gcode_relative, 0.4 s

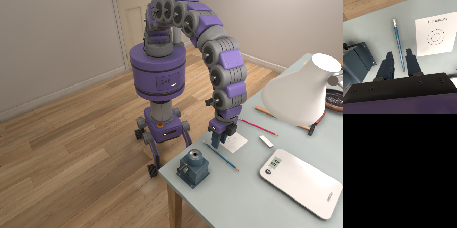R 685 -3 66, -1 0 -100, -26 97 0, 29. Camera 1050 -339 619, -70 28 -66, 39 92 -2

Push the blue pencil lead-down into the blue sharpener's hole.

G91 G1 X-0.8 Y-1.5 Z-27.6 A0.6 B-0.2 C0.0 S29.5
